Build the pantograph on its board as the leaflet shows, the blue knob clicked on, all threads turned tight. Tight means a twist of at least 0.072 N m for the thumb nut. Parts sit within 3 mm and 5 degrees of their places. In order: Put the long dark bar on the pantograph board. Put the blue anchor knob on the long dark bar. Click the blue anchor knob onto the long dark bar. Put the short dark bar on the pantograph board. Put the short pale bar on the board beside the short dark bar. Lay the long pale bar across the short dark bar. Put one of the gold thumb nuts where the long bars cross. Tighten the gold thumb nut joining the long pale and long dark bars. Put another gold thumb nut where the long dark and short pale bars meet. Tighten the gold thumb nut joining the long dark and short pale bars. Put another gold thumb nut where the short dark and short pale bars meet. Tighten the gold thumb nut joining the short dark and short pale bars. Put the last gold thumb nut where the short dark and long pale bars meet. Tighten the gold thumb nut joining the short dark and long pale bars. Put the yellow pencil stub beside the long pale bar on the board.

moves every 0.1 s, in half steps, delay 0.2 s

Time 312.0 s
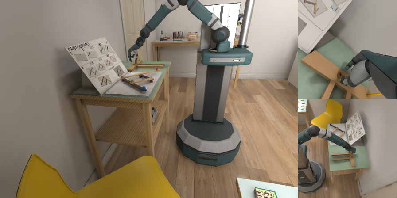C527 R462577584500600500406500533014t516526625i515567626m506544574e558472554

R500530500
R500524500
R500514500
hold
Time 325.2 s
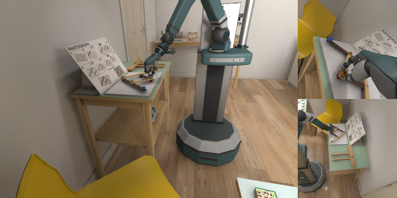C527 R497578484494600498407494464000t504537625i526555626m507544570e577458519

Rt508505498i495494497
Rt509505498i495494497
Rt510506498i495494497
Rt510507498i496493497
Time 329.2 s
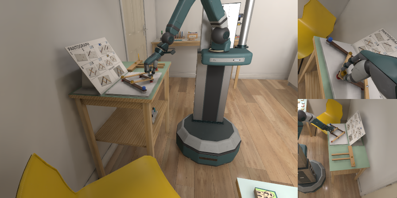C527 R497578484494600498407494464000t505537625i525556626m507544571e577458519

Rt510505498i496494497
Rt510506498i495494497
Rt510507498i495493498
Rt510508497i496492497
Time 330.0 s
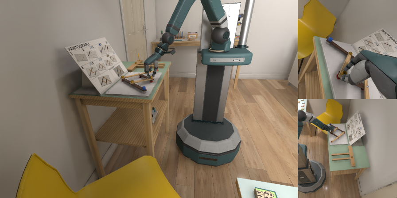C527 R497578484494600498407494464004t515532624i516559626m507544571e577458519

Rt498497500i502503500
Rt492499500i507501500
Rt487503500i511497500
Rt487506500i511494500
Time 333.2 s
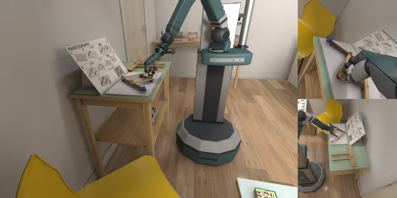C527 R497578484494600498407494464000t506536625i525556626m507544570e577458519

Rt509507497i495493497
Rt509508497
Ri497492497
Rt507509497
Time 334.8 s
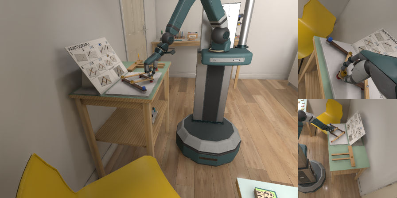C527 R497578484494600498407494464000t504537624i527555625m507544570e576458519

Rt507505499i496494497
Rt508505498i496494497
Rt509505498i495494497
Rt510506498i495494497
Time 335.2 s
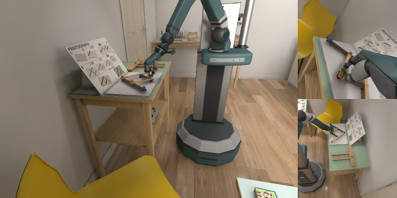C527 R497578484494600498407494464000t506536625i524556626m507544570e577458519

Rt510507498i495493497
Rt509508497i496492497
Rt508509497
Rt504500500i498501500
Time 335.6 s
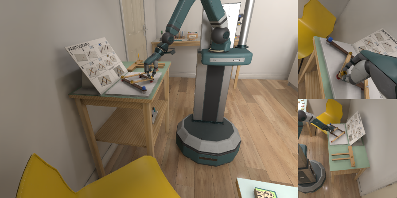C527 R497578484494600498407494464004t511533625i518559626m507544570e576458519

Rt502498500i499503500
Rt502496500i500505500
Rt499497500i501503500
Rt493498500i506502500
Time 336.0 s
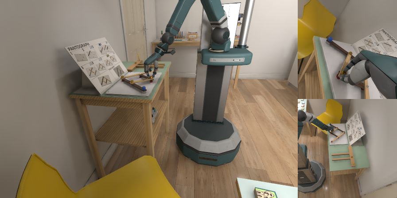C527 R497578484494600498407494464007t516531625i515561626m507544571e576458519

Rt488502500i511498500
Rt487506500i512495500
Rt492507499i508493499
Rt499509499i501492499
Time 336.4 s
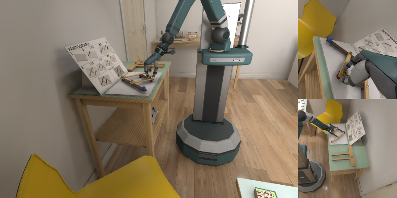C527 R497578484494600498407494464009t508529625i523563626m507544570e576458519

Rt506510499i496490498
Rt508510499i494490498
Rt508505500i496494498
Ri496494498
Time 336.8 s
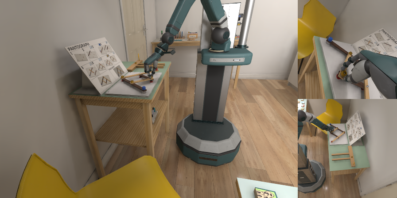C527 R497578484494600498407494464000t505537624i526555626m507544571e576458519

Rt508505499
Rt509505498i496494497
Rt510506498i495494497
Rt510506498i494494497
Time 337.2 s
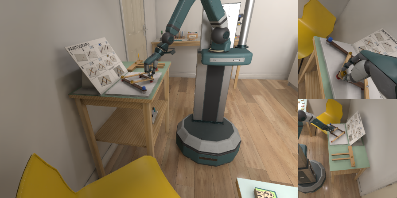C527 R497578484494600498407494464000t506536625i524556626m507544571e577458519

Rt510507497i495493497
Rt509509497
Rt508510497
Rt504499500i499501500
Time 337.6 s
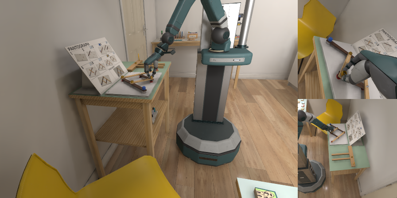C527 R497578484494600498407494464004t512532624i517560626m507544571e576458519

Rt502496500i499504500
Rt500495500i499504500
Rt496497500i504502500
Rt490501500i509499500
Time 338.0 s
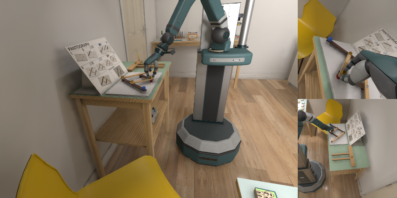C527 R497578484494600498407494464009t516530624i515563626m507544571e576458519

Rt487505500i513496500
Rt490507500i510494500
Rt496508499i504493499
Rt503509499i497491498
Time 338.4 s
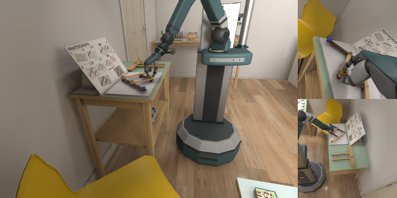C527 R497578484494600498407494464007t505531625i526561626m507544570e576458519

Rt507510499i494490497
Rt508506500i495493498
hold
Rt508504499i497494498
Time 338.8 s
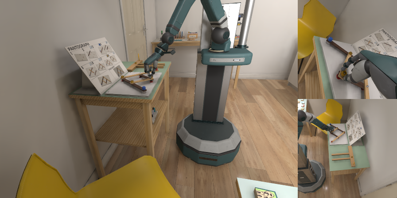C527 R497578484494600498407494464000t504538624i525555625m507544570e576458519

Rt508505498i496494497
Rt509505498i495494497
Rt509506498i495494497
Rt510507497i496493497
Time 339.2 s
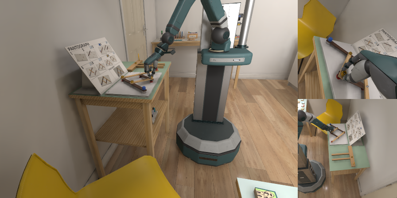C527 R497578484494600498407494464000t507535624i523557626m507544570e576458519

Ri497492497
Rt508509497
Rt503500500i498501500
Rt502497500i499504500
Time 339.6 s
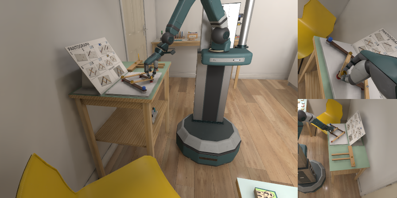C527 R497578484494600498407494464004t514532624i516559626m507544570e576458519

Rt501496500i499505500
Rt498496500i502503500
Rt492499500i507501500
Rt488503500i512497500
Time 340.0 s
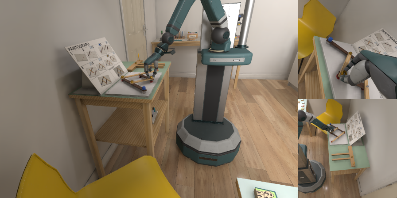C527 R497578484494600498407494464010t516529624i515564626m507544571e576458519

Rt487506500i511494500
Rt493507500i506493500
Rt501509499i500492499
Rt507510499i496490498
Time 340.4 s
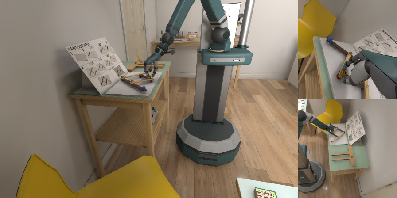C527 R497578484494600498407494464005t503532625i527560626m507544571e576458519

Rt508510499i495491498
Rt508505499i496494498
Ri496494498
Rt508504499i496494497
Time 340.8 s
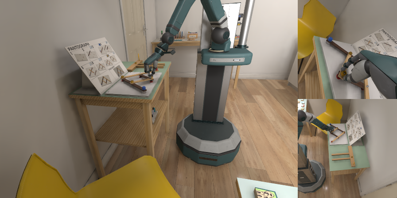C527 R497578484494600498407494464000t505537624i525555626m507544571e577458519

Rt509505498i496494497
Rt509506498i495494497
Rt510507498i495494497
Ri495493497
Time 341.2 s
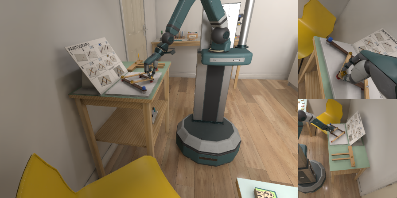C527 R497578484494600498407494464001t507535624i522557626m507544571e576458519

Rt509509497
hold
Rt504498499i500502500
Rt502496500i499505500
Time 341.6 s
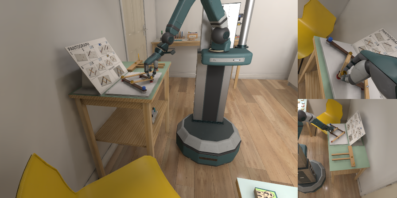C527 R497578484494600498407494464005t514532625i516560626m507544570e576458519

Rt500496500i500504500
R500500500t495498500i505502500
Rt489501500i510498500
Rt486505500i512495500
